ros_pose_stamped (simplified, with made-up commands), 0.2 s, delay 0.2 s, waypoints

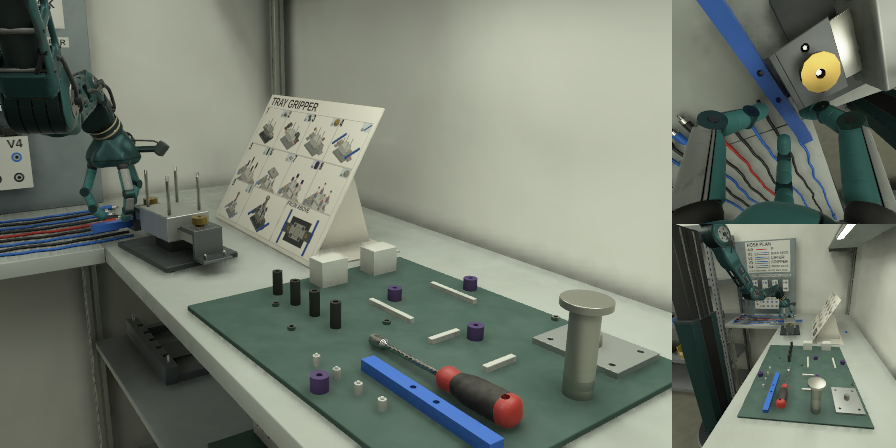R 322 453 57, 1 -3 -100, -80 -59 1, 43, tips 0 -30 152, 25 15 152, -26 15 152. Base. Camera -9 -811 361, 53 81 -26, 83 -55 0
pose: {position: {x: 0.3220, y: 0.4531, z: 0.0574}, orientation: {x: 0.893, y: -0.451, z: 0.010, w: 0.010}}
gripper: {position: 0.0429}
thumb: {thumb_x: 0.0000, thumb_y: -0.0301, thumb_z: 0.1520}
index: {index_x: 0.0253, index_y: 0.0146, index_z: 0.1520}
middle: {middle_x: -0.0260, middle_y: 0.0150, middle_z: 0.1521}
base: {forward: 0.0000, left: 0.0000, turn_left: 0.000}

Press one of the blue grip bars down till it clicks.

pose: {position: {x: 0.3298, y: 0.4504, z: 0.0654}, orientation: {x: 0.823, y: -0.568, z: 0.005, w: 0.003}}
gripper: {position: 0.0441}
thumb: {thumb_x: 0.0000, thumb_y: -0.0297, thumb_z: 0.1513}
index: {index_x: 0.0254, index_y: 0.0148, index_z: 0.1518}
middle: {middle_x: -0.0262, middle_y: 0.0153, middle_z: 0.1522}
